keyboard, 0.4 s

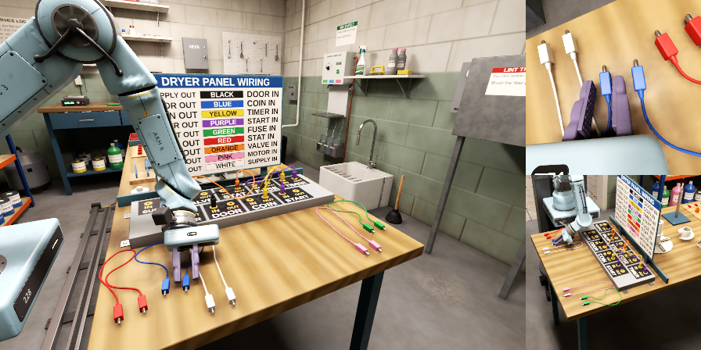R -152 341 369, 20 59 -78, -97 -1 -26, 21. Base. Camera 358, 0 35 94, 100 -1 0

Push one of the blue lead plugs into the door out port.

> d1 f1 s1 x21
